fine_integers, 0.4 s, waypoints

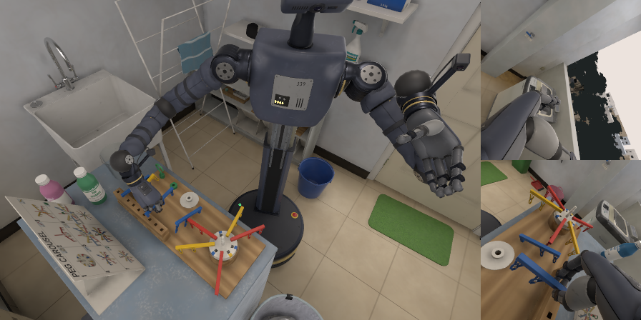R 440 -428 140, -2 -13 -99, 41 90 -13, 6, tips 15 36 124, 24 57 126, 6 58 125, -10 42 56, -22 41 51. L 515 246 657, 85 -52 4, -50 -80 33, 96, tips 15 12 123, 21 -106 124, 4 -106 125, -13 -107 122, -28 -104 102. Base. Camera 876 -25 1003, -64 -12 -76, -21 98 2
43961,-42752,13991,6627,30504,-2069,638,1465,3614,12449,2358,5729,12595,578,5776,12517,-968,4203,5619,-2172,4123,5125,51514,24621,65666,18255,-1861,17181,9600,1503,1197,12309,2112,-10564,12424,398,-10617,12530,-1256,-10691,12154,-2816,-10436,10223,0,0,0

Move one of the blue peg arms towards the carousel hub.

45563,-39854,12461,6807,31498,-2478,0,1836,5989,11487,2105,4391,12085,529,4700,12020,-976,4221,5583,-2141,4124,5127,51547,24657,65649,18246,-1869,17177,9600,1502,1196,12309,2112,-10563,12425,398,-10616,12531,-1257,-10692,12153,-2816,-10435,10223,10,-3,2
